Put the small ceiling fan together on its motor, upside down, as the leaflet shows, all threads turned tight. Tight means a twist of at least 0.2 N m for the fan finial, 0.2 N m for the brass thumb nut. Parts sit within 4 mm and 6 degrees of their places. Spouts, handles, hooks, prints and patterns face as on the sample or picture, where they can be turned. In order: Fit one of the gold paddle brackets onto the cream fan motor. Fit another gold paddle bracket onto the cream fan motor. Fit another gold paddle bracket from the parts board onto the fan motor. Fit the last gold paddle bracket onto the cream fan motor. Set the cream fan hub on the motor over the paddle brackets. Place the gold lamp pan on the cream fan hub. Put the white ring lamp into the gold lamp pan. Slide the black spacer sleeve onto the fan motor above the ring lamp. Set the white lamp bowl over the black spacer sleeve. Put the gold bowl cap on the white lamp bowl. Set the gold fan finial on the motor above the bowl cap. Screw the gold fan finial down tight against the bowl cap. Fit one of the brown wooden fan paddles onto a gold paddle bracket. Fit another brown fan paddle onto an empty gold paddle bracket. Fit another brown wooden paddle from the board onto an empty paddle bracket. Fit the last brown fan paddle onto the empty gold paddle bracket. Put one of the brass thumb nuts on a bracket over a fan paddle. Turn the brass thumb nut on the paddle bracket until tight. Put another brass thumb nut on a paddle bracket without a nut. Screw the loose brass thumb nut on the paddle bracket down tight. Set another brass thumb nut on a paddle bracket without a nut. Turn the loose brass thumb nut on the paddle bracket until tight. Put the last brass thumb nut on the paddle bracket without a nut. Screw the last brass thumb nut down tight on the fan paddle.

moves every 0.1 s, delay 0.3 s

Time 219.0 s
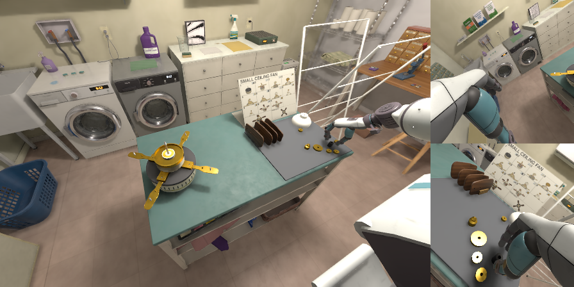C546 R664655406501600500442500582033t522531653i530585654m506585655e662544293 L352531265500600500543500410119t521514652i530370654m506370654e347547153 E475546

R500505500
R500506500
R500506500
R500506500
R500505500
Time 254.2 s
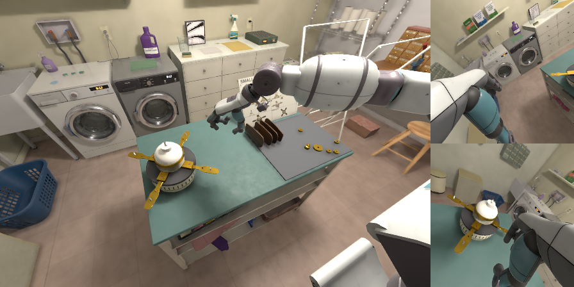C546 R516610376499600503404499529034t523521640i524595640m508554593e644545321 L352531265500600500543500410119t521514652i530370654m506370654e347547153 E475546

R567517515500510499500t500500499
R567516515500510500500
R567516515500510500500
R567517514500510500500e514495471
R566517514500510499500e511497475
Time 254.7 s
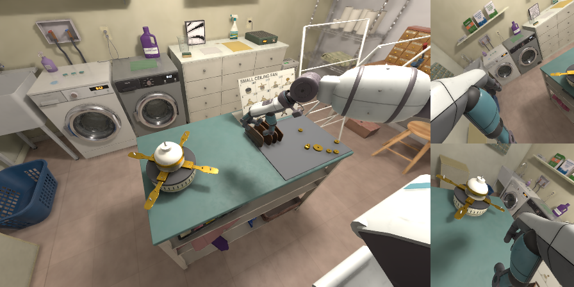C546 R551618383500600502411499545034t523521639i523595640m508554593e659542300 L352531265500600500543500410119t521514652i530370654m506370654e347547153 E475546

R566518514500511499500e510498476
R566517515500511499500
R567521514499511500500
R566519515500511500500
R566521514500512499500
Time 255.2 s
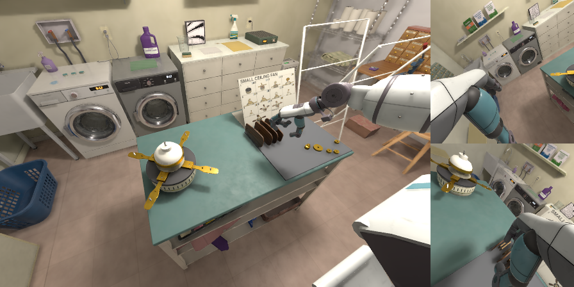C546 R585626390500600502420499560034t523521638i523595640m508554593e665539286 L352531265500600501543500410119t521514652i530370654m506370654e347547153 E475546

R565522514500512499500
R564524514500513499500e501504497
R563526514500514499500
R557528513501515500500
R548531510501515500500
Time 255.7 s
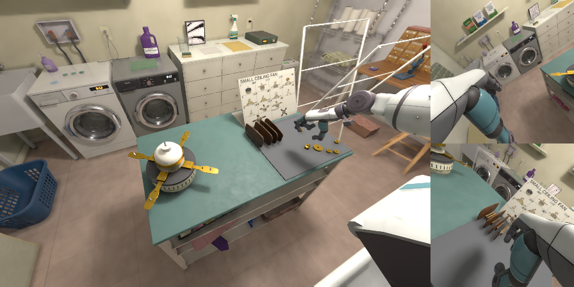C546 R618636397501600501434500575034t523521638i523595640m508554593e667538280 L352531265500600500543500410119t521514652i530370654m506370654e347547153 E475546

R534532507500513499500
R519531504500508499500
R506526502500504499500
R501519501
R499511501
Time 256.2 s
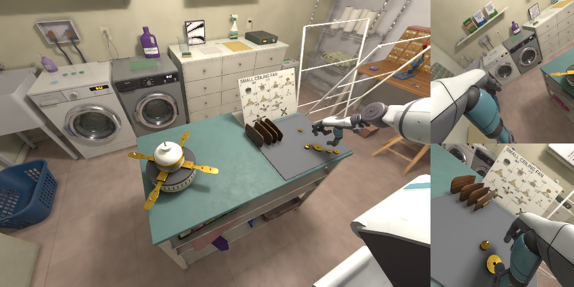C546 R645651402500600500454500589034t523521638i523595640m508554593e666540283 L352531265500600500543500410119t521514652i530370654m506370654e347547153 E475546

R499505500
hold
hold
hold
hold
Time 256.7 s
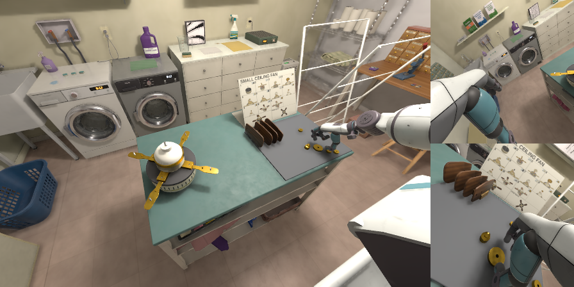C546 R647659403501600500457500591034t523521638i523595640m508554593e665542288 L352531265500600500543500410119t521514652i530370654m506370654e347547153 E475546

hold
hold
R499500500
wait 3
R500502499
R500503499
R501505499
R501505500501500500500
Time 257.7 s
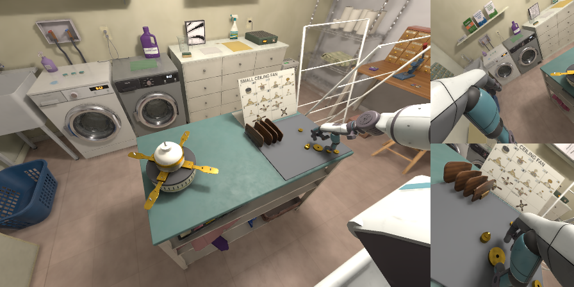C546 R647659403501600500457500590034t523521638i523595640m508554593e665542288 L352531265500600500543500410119t521514652i530370654m506370654e347547153 E475546

R500506500
R500506500
R500506499
R500506500
R500505500
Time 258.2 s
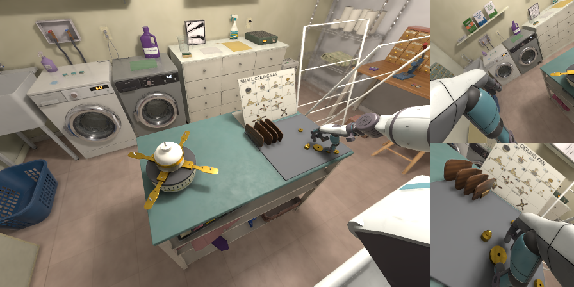C546 R647661402501600501457499590034t523521638i523595640m508554593e664542288 L352531265500600500543500410119t521514652i530370654m506370654e347547153 E475546

R500506501
R500506500
R499505500
R500504500
R500504500
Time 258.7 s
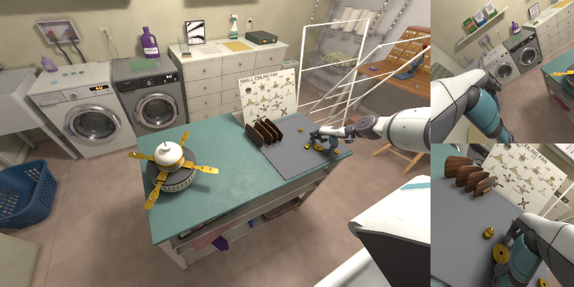C546 R647664402501600501457499590034t523521638i523595640m508554593e664543290 L352531265500600500543500410119t521514652i530370654m506370654e347547153 E475546

R500503500
R500502500
R500503500
R500500500
Rt500500501
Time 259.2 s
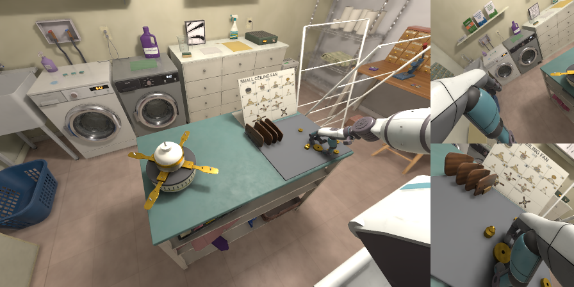C546 R647666402501600501457499591034t523521638i523595640m508554593e663543291 L352531265500600500543500410119t521514652i530370654m506370654e347547153 E475546

hold
hold
hold
hold
R500502500t501501498i501499498
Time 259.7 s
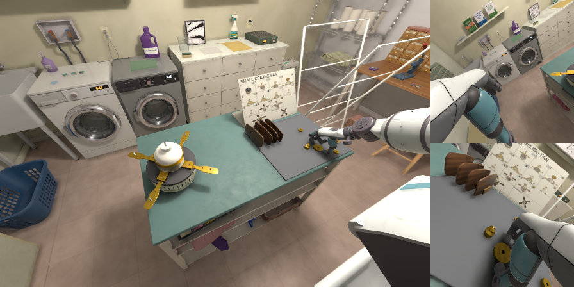C546 R647666402501600501457499590034t523521638i523595640m508554593e663543291 L352531265500600500543500410119t521514652i530370654m506370654e347547153 E475546

R500504500t501505495i501495496
R500505500i501495496
R500504500i501496498
R500504500t500502499i500497499
R500504500i501495500
Rt500502500
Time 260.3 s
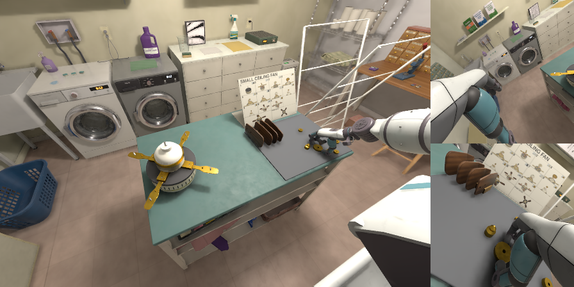C546 R647668402501600501457499590027t524525634i525591636m508554593e663544292 L352531265500600500543500410119t521514652i530370654m506370654e347547153 E475546

Rt500501499i500500501
Rt500505499i500498499m500500499
Rt501509498i501494498m500499496
Rt501512497i501490497
Rm500500496
R500500500t501511497i501490497m500500496
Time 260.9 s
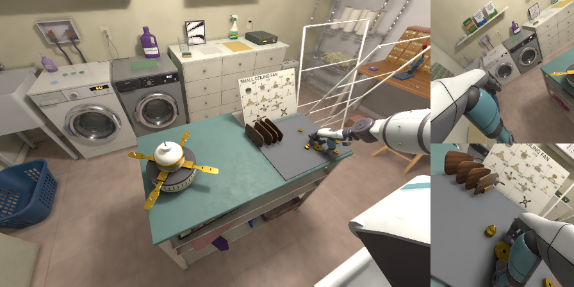C546 R647668403501600502457499591025t524526633i525588635m508554593e663544292 L352531265500600500543500410119t521514652i530370654m506370654e347547153 E475546

R501496500m500500496
R501489500m500500496
R500484500m500500496
R499484499
R500487499m500500496
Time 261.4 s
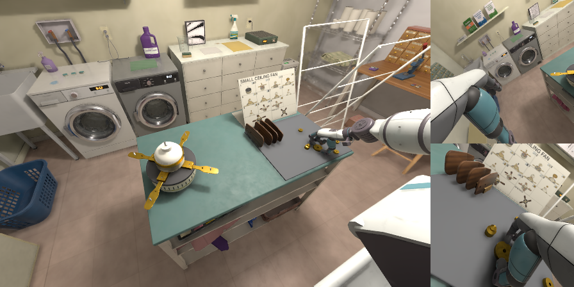C546 R647668402501600501457499590022t524529633i525588634m509554586e663544292 L352531265500600500543500410119t521514652i530370654m506370654e347547153 E475546

hold
R500498501
Rm500501498
hold
R500499500
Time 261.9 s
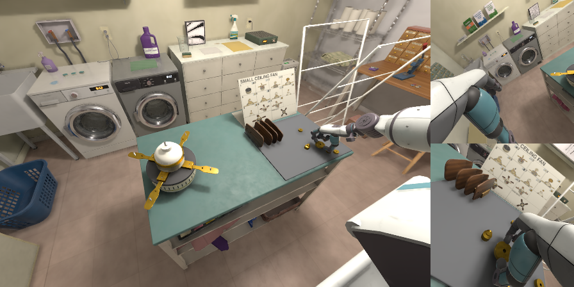C546 R647661402501600501457499590022t524529633i525588634m509554581e664542288 L352531265500600500543500410119t521514652i530370654m506370654e347547153 E475546

R500496500
R499490500
R493483498500499500500
R484476496500496500500
R470471494500492500500
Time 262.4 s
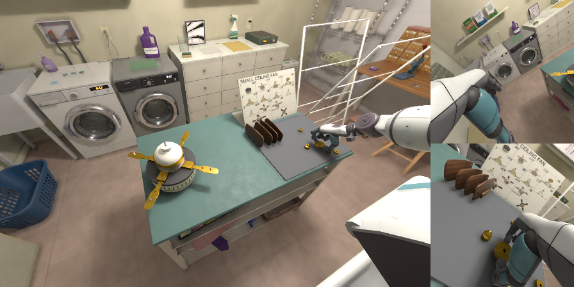C546 R647661402501600501457499590022t524529633i525588634m509555579e664542288 L352531265500600500543500410119t521514652i530370654m506370654e347547153 E475546

R454470491499491500500
R442472488499491500500
R436475487499491500500
R434478487500491500500
R433480487500492501500e499501503
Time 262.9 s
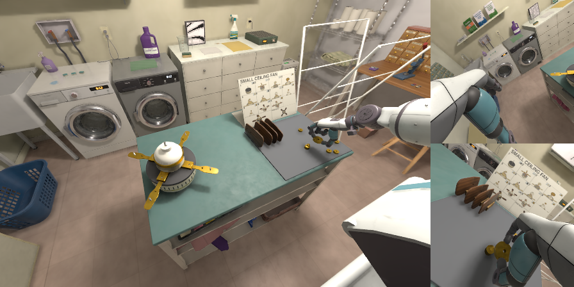C546 R636649400501600501450499586022t524529633i525588634m509555579e666538283 L352531265500600500543500410119t521514652i530370654m506370654e346547153 E475546

R432481486500493501500e498504506
R433481486499493501500
R432482486499493500500
R432484486499493500500
R432484487500493501500
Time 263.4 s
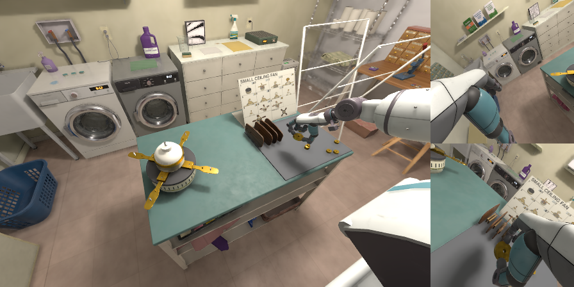C546 R602638394501600502438500578022t524529633i525588634m509555579e666537283 L352531265500600500543500410119t521514652i530370654m506370654e347547153 E475546

R432484486500494501500
R432484486500494501500
R432484486500494500500
R432485486499493500500
R431486486499493500500
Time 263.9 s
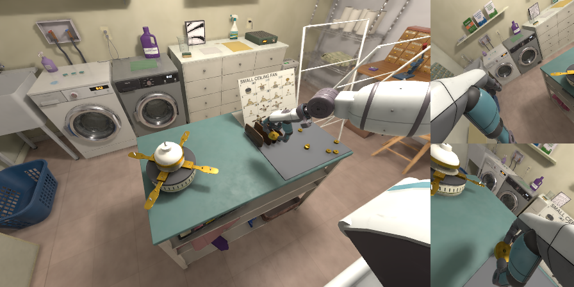C546 R568630387501600501429500571022t524529633i525588634m509555579e662540293 L352531265500600500543500410119t521514652i530370654m506370654e347547153 E475546

R432486486500493501500
R432486486500494501500e470511541
R432485486500494501500e464508544
R431486486500494500500
R431487486500493500500
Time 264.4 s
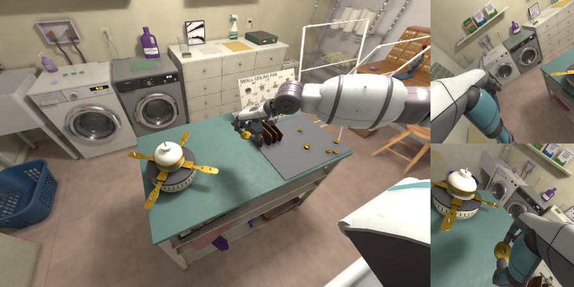C546 R533622380501600501422500562022t524529633i525588634m509555579e652546311 L352531265500600500543500410119t521514652i530370654m506370654e347547153 E475546

R431488485500493500500
R432487486500493500500e449507541
R432487486500493501500e445504539
R432488486500492501500e444503536
R432490485500491500500e440504534
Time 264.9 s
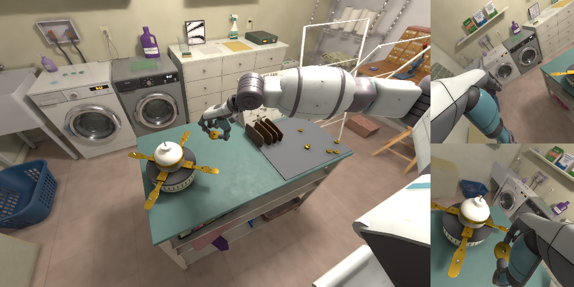C546 R498615373501600501415500553022t524529633i525588634m509555579e631551333 L352531265500600500543500410119t521514652i530370654m506370654e347547153 E475546

R437490487500491500500e444503528
R446493489500491500500e450502522
R460499491500492501500e463502514
R476505494500494501500
R489508498501496501500
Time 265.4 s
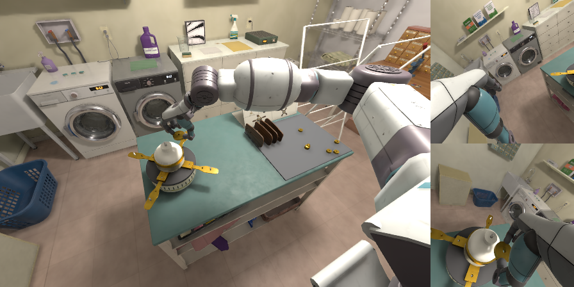C546 R464609366501600501409501541022t524529633i525588634m509555579e602553351 L352531265500600500543500410119t521514652i530370654m506370654e347547153 E475546

R498512500
R500510500
hold
hold
hold
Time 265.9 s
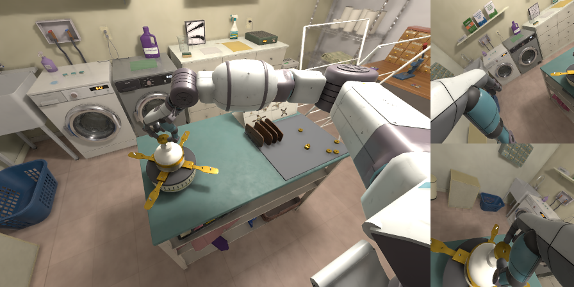C546 R452612364501600501405501532022t524529633i525588634m509555579e590555355 L352531265500600500543500410119t521514652i530370654m506370654e347547153 E475546

hold
hold
hold
R501500500
hold
hold
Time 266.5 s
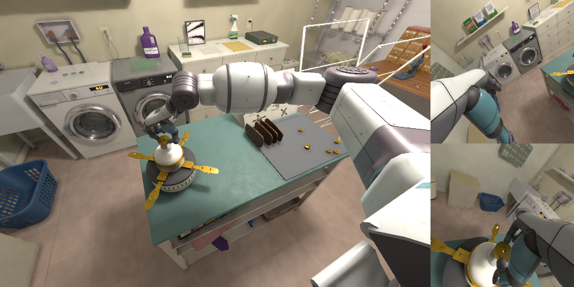C546 R452613364501600501405500532022t524529633i525588634m509555579e591555355 L352531265500600500543500410119t521514652i530370654m506370654e347547153 E475546

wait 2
R501502499499500500500
R501504499
R501506500499500500500
R500505500
R500505500
R500504500
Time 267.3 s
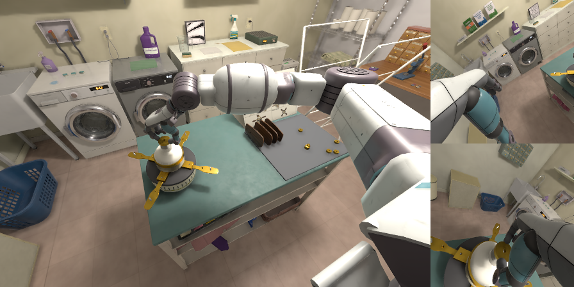C546 R452614363501600500405501532022t524529633i525588634m509555579e591556355 L352531265500600500543500410119t521514652i530370654m506370654e347547153 E475546

R500502500
hold
hold
R500504500
R500508500
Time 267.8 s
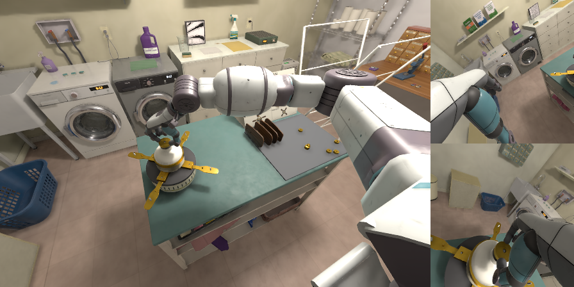C546 R452616363501600500405501532022t524529633i525588634m509555579e591557355 L352531265500600500543500410119t521514652i530370654m506370654e347547153 E475546

R500509500
R499507500
hold
hold
R500500500
hold
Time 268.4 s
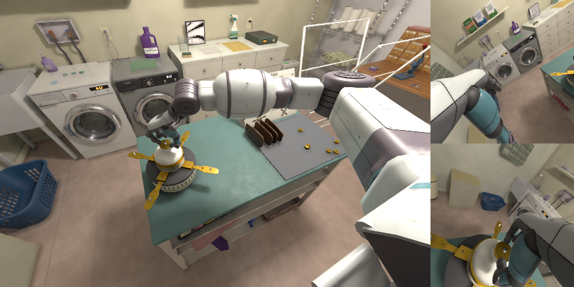C546 R452619363501600500405501532022t524529633i525588634m509555579e591558355 L352531265500600500543500410119t521514652i530370654m506370654e347547153 E475546

hold
Rt501506498i501495499
Rt500499500i500499500
Ri500501500
Rt500499500
Rt500499500i500501500
R500500500t500499500i500501500
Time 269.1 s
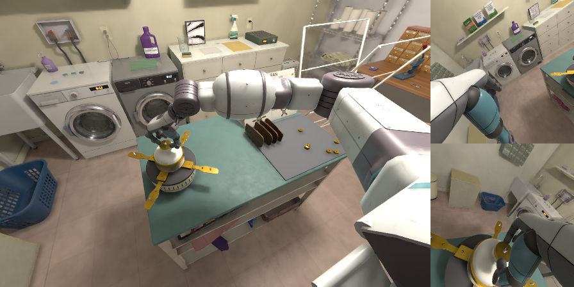C546 R452619363501600500405501532023t524528633i525588634m509555579e591559355 L352531265500600500543500410119t521514652i530370654m506370654e347547153 E475546

Rt500494503i499505504m500500501
Rt498491508i497509510m500499507
Rt497493507m500498509
Rt497498504i499503505m500499509
Rt498500501i500499500m500501507
Rt499500501m500501505
Rt501500501
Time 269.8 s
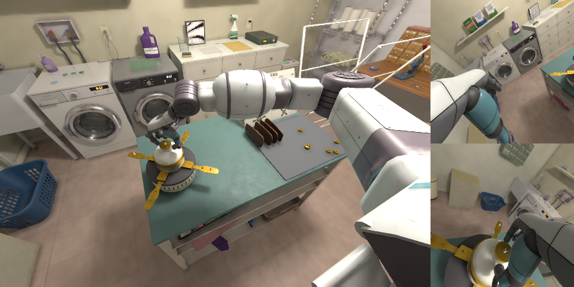C546 R452619363501600500405501532037t522519641i522599644m509553586e591559355 L352531265500600500543500410119t521514652i530370654m506370654e347547153 E475546

Rt502500501m500500502
R500497500t502500500
R500492500
R500484500
R500475500
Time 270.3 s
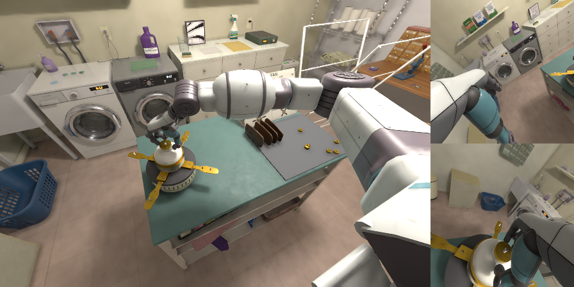C546 R452619363501600500405501532036t522519642i523597643m509554592e591559355 L352531265500600500543500410119t521514652i530370654m506370654e347547153 E475546

R500468500e500483502
R500466500e500481502
R500471500e500484502
R500479500
R500488500
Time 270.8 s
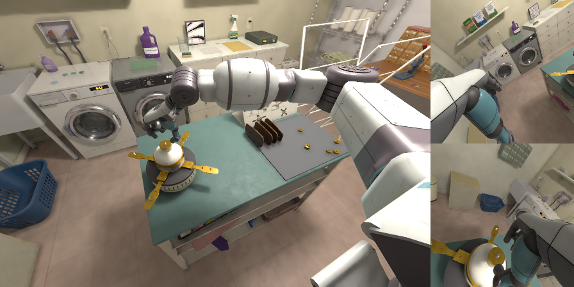C546 R452608364500600500405500532036t523519642i523597643m509554593e591555355 L352531265500600500543500410119t521514652i530370654m506370654e347547153 E475546

R500493500
hold
hold
hold
Rt500499501i500502502m500500501
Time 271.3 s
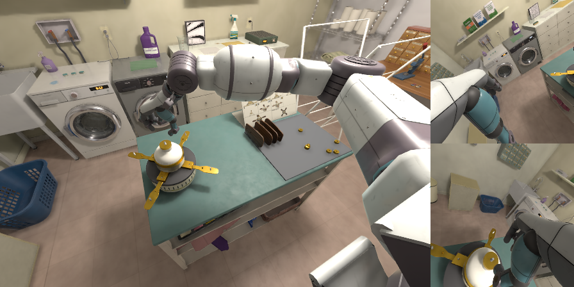C546 R452600363501600500405501532036t523519642i523597643m509554593e591549356 L352531265500600500543500410119t521514652i530370654m506370654e347547153 E475546

Rt501493506i501509507m499502514
Rt503482510i503521511m498512538
Rt499473509i508527508m499547556
Rt494477504i507518504m501571546
Rt499486501i507507501m502564524
Rt501493500i505504500m502532504
Rt502496499i503504499m501512499
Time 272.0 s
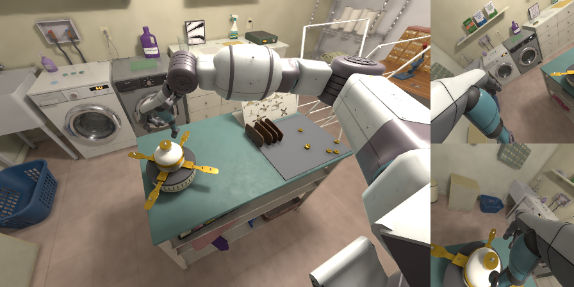C546 R452600363501600500405501532070t524502651i526618654m507566631e591549356 L352531265500600500543500410119t521514652i530370654m506370654e347547153 E475546

hold
Rt499500500
R503499501t499506502i500497500m500495500
R508497502t499510502i500493500m500490500
R520497505t500511501i500491500m500488500
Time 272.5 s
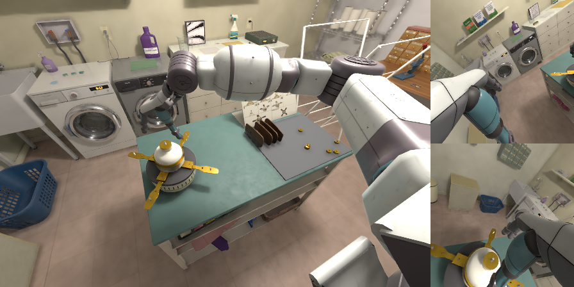C546 R452600363501600500405501532119t522486651i533628654m509629654e591549356 L352531265500600500543500410119t521514652i530370654m506370654e347547153 E475546

R535501508500499500500t500511500i501493499m500488500
R551506512t500510499i501493499m500489500e548498480
R563509514500499500500t500510500i500492500m500489501e558498472
R569511516t500511500i500490500m500489500e561498467
R571513516t500511500i500489500m500489500e559498463
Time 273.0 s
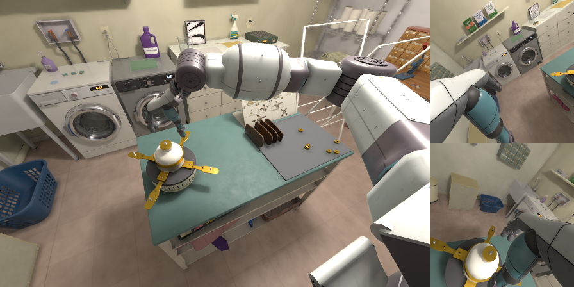C546 R460599365501600500405501531099t522498654i533618655m509617654e599549353 L352531265500600500543500410119t521514652i530370654m506370654e347547153 E475546

R570515516t500511500i500489500m500488500e556498461
R569512517500499500500t500510500i500489500m500488500e552495459
R570515516t500509500i500489500m500488500
R570515516t500509500i500489500m500495500
R570514517t500509500i500495500m500495500
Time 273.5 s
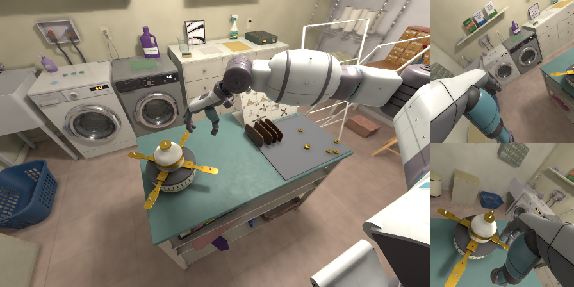C546 R493605373500600501405500530067t522515653i534603655m509600654e628548336 L352531265500600501543500410119t521514652i530370654m506370654e347547153 E475546

R570516516t500502500i500495500
R570516516500499499500t500503500i500497500
R569516516
R569516516t500508499i500495499m500496499
R569517516t500502500i500499500m501500500
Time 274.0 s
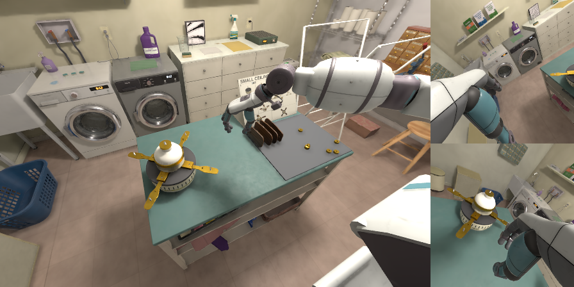C546 R529612381500600501404500530042t522527653i534590655m509588654e649546315 L352531265500600500543500410119t521514652i530370654m506370654e347547153 E475546

R570518516500499500500m500501500
R570518517
R569519516t500498500
R568519516t500499500
R568521516
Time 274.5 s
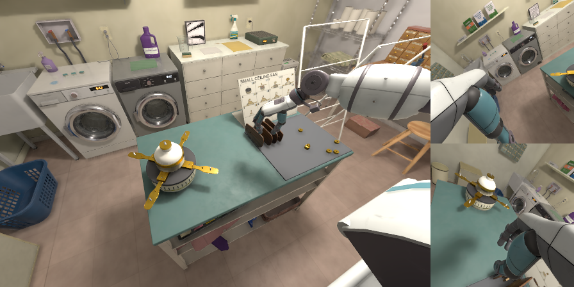C546 R565621388500600501404500528036t521530653i534586655m509586654e659541299 L352531265500600500543500410119t521514652i530370654m506370654e347547153 E475546

R568521516500499499500
R568523516
R567525516
R562528514
R553530512500499499500
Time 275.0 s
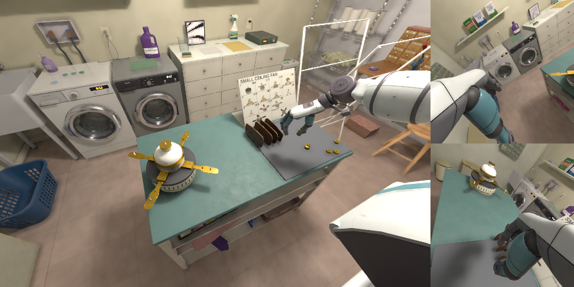C546 R600630396500600501404500527038t521529653i534587655m509588654e662539294 L352531265500600500543500410119t521514652i530370654m506370654e347547153 E475546

R539532509
R522532506
R510527503501500499500
R502519501
R500511499
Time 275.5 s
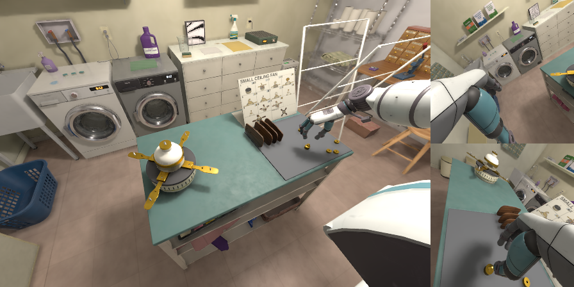C546 R629644402500600500403500526038t521529653i534587655m509588654e659544300 L352531265500600500543500410119t521514652i530370654m506370654e347547153 E475546

R499505499
hold
hold
hold
hold
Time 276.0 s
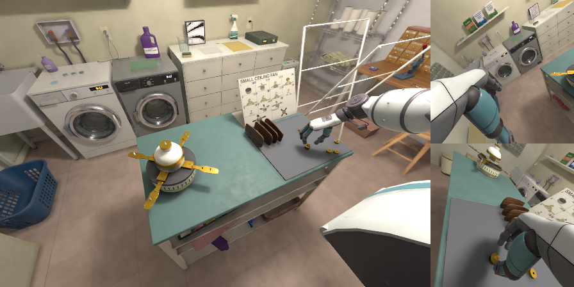C546 R632653403501600501403500526038t521529653i534587655m509588654e657547303 L352531265500600500543500410119t521514652i530370654m506370654e347547153 E475546

hold
R499500500
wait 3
R500501500
R501503499
R501505499
R501506500
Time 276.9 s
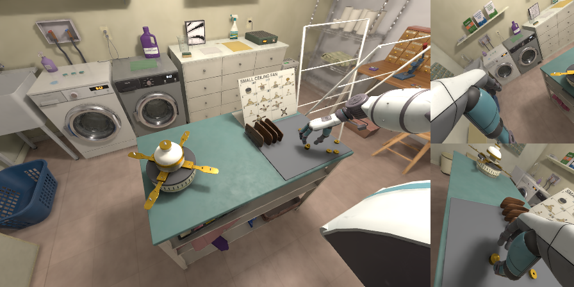C546 R631653403501600501403501526038t521529653i534587655m509588654e657547303 L352531265500600500543500410119t521514652i530370654m506370654e347547153 E475546

R500506500
R500505500
R500505500
R500505500
R500506500
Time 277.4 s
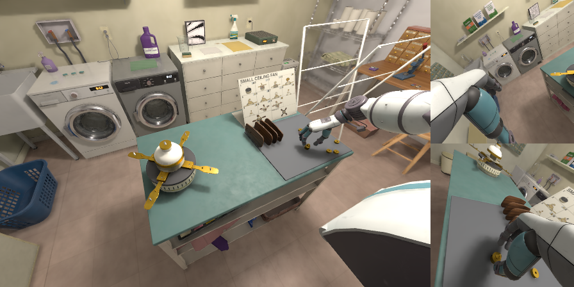C546 R632656403501600501403500526038t521529653i534587655m509588654e657548303 L352531265500600500543500410119t521514652i530370654m506370654e347547153 E475546

R500506500
R500506500
R500505500
R500505500
R500506500
